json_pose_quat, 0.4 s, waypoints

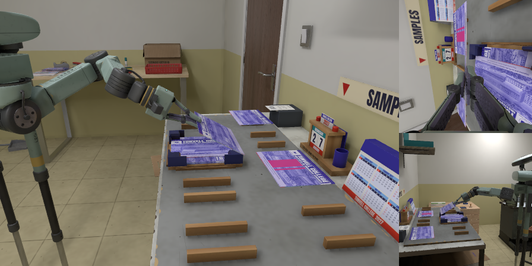R 767 149 1010, 81 32 -48, -45 -18 -88, 2. Base. Camera 1008 -608 1275, -27 89 -36, 96 29 0
{"arm": {"position": [0.767, 0.149, 1.010], "rotation": [0.420, -0.712, 0.484, -0.286], "gripper": 0.002}, "base": [0.000, 0.000, 0.000]}

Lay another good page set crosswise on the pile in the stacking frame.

{"arm": {"position": [0.716, 0.190, 1.007], "rotation": [0.417, -0.714, 0.485, -0.284], "gripper": 0.000}}
